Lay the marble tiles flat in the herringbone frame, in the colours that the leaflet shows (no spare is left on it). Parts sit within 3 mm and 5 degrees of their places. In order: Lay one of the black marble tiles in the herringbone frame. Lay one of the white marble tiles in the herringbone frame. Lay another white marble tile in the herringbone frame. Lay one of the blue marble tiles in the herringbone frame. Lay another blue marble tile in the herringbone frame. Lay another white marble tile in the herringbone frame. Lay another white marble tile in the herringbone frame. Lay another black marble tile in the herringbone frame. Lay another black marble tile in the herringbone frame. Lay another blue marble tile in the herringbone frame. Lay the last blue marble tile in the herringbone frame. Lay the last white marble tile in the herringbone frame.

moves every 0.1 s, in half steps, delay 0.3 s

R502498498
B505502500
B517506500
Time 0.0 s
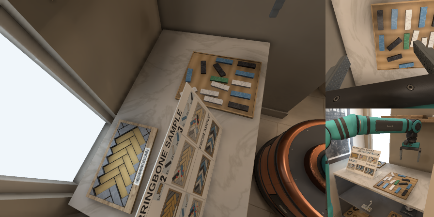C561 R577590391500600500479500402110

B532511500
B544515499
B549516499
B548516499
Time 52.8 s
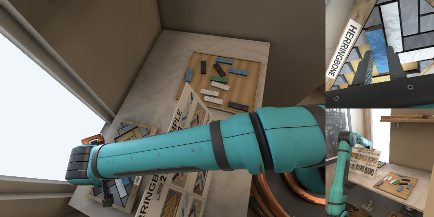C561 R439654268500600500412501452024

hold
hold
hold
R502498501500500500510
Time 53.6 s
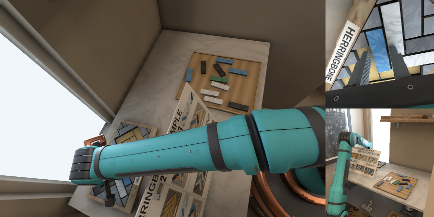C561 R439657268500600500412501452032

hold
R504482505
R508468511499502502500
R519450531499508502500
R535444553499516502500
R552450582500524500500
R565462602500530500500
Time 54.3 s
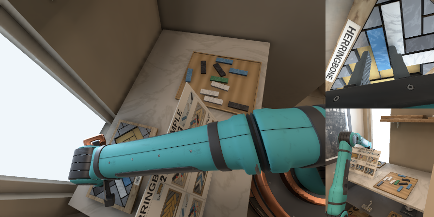C561 R439654269500600500412500453032

R573476615500534500500
R576488622500534500500
R575494624500534500500
R576500625501534498500
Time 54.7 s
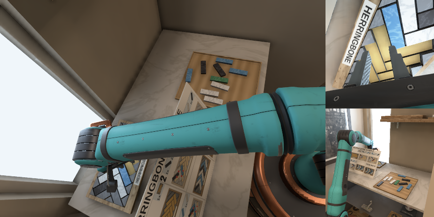C561 R447647282500600500407500465032

R574502625500532498500
R573504626502530498500
R572502628502528500500
R571502628502526500500
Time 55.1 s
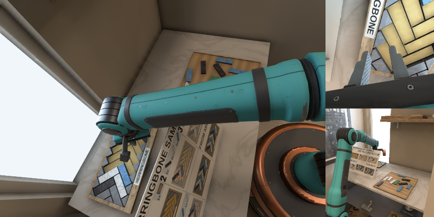C561 R458647301500600499401500483032

R570500627500524500500
R570498626502522500503
R570496626502518500500
R572496626502516498500
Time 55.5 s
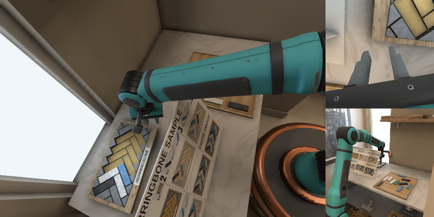C561 R469648321500600499400500498032

R575494624502514498500
R578492622502514500500
R580490621502512500500
R583492619500512500500
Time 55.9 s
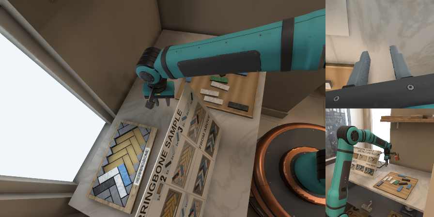C561 R480648341500600499400500509035

R585496618500512500500
R586502612502512500500
R581508604502510500500
R572516590502508500500
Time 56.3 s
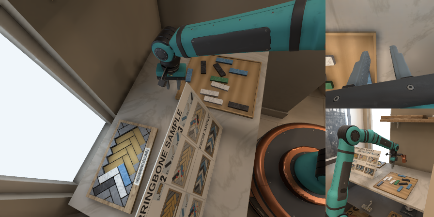C561 R493647361500600499401500516035

R557528568
R541536548502504498500
R525534527
R513526513
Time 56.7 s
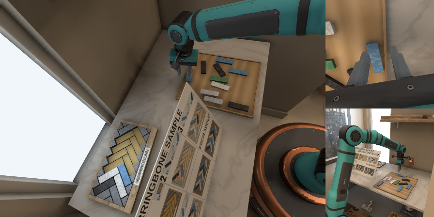C561 R505648377499600499402500521035

R507514504
hold
hold
hold
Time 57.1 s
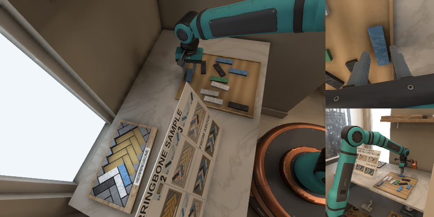C561 R509654382501600500403501523035

hold
hold
R499496496
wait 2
R501498496
hold
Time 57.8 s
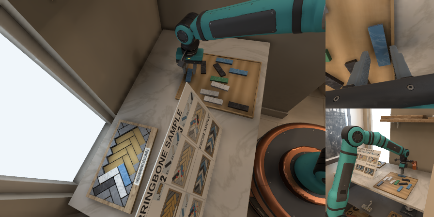C561 R509655382501600500403501523035

hold
hold
R500508498
R500518498
R500524498
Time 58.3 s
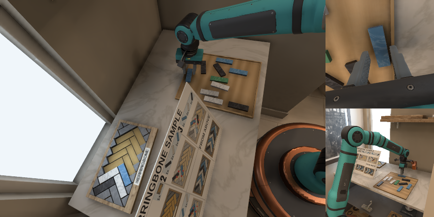C561 R509655382501600500403501523035

R501520498
R501512498
hold
hold
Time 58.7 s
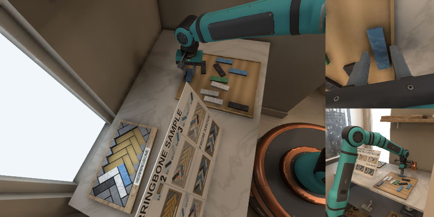C561 R509658382501600500403501523035

R501498498500500502465
hold
hold
hold
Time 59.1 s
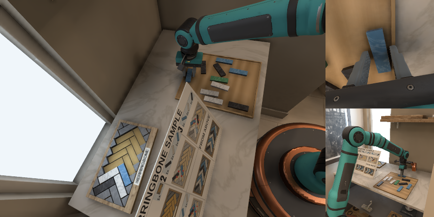C561 R509659382501600500403501523034

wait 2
R497486495500502500500
R491474488500504500500
R476462467500508500500
R460456446500512500500
